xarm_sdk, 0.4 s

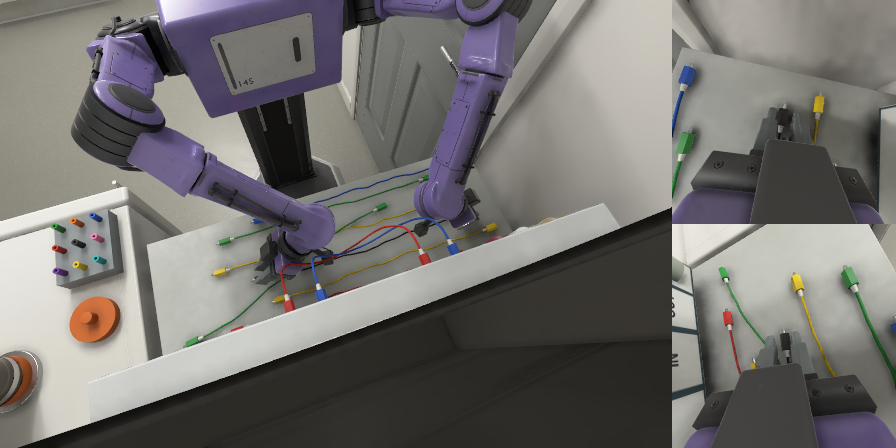R 500 -163 33, 4 -66 -75, -97 14 -18, 22. L 519 352 29, -1 64 -77, 100 1 0, 22. Base. Camera 717 -67 776, -34 13 -93, 34 94 0
right.set_servo_cartesian([499.8, -162.6, 33.1, -166.8, -39.2, -106.7])
right.set_gripper_position(202)
left.set_servo_cartesian([519.0, 351.6, 29.2, -179.8, -40.0, 90.5])
left.set_gripper_position(202)
base.move(0.0, 0.0, 0.0)

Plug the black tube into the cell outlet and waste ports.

right.set_servo_cartesian([502.3, -162.9, 19.9, -166.7, -39.2, -106.6])
left.set_servo_cartesian([518.5, 351.1, 17.8, -179.8, -40.0, 90.5])
